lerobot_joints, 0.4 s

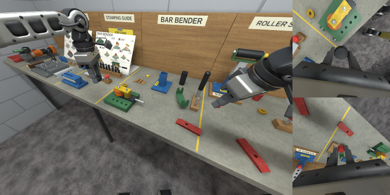R joints 117 80 -94 139 -83 87 -136, 336 -258 184, 33 9 -94, -26 97 0, 21. L joints 110 33 -104 73 -73 92 -52, 534 203 175, 0 0 -100, -100 0 0, 41. Torso joints 391. Base. Head -3 42. Camera 123 -4 411, 74 -4 -67, -5 -100 0
{"right_j1.pos": 117.1, "right_j2.pos": 80.2, "right_j3.pos": -93.7, "right_j4.pos": 138.9, "right_j5.pos": -83.4, "right_j6.pos": 87.2, "right_j7.pos": -135.7, "right_grip.pos": 19, "left_j1.pos": 109.7, "left_j2.pos": 32.7, "left_j3.pos": -104.0, "left_j4.pos": 72.7, "left_j5.pos": -73.2, "left_j6.pos": 92.2, "left_j7.pos": -51.6, "left_grip.pos": 37, "t1.pos": 391.1, "forward.pos": 0.0, "left.pos": 0.0, "turn_left.pos": 0.0, "pan.pos": -3.1, "tilt.pos": 42.0}

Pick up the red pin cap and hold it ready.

{"right_j1.pos": 117.1, "right_j2.pos": 80.3, "right_j3.pos": -93.7, "right_j4.pos": 138.9, "right_j5.pos": -83.4, "right_j6.pos": 87.2, "right_j7.pos": -135.7, "right_grip.pos": 0, "left_j1.pos": 106.5, "left_j2.pos": 23.5, "left_j3.pos": -104.8, "left_j4.pos": 63.3, "left_j5.pos": -72.7, "left_j6.pos": 89.8, "left_j7.pos": -34.7, "left_grip.pos": 28, "t1.pos": 391.1, "forward.pos": -0.1, "left.pos": 0.0, "turn_left.pos": 0.0, "pan.pos": -3.1, "tilt.pos": 42.0}
